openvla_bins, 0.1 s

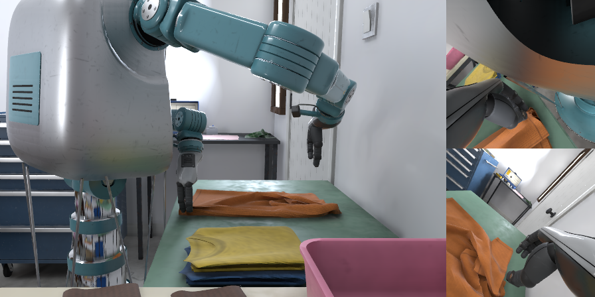R 240 24 987, -1 95 30, 9 -30 95, 41, tips 15 19 125, 21 75 126, 4 75 126. L -96 148 962, -1 94 35, -7 -35 93, 0, tips 13 -44 122, 21 -55 124, 5 -54 125. Base. Camera 1097, 1 -99 -15

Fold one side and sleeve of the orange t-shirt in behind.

126 123 137 122 129 129 110 128 128 128 128 128 128 128 128 128 128 128 128 128 128 128 0 128 128 128 128 128 128 128 128 128 128 128 128
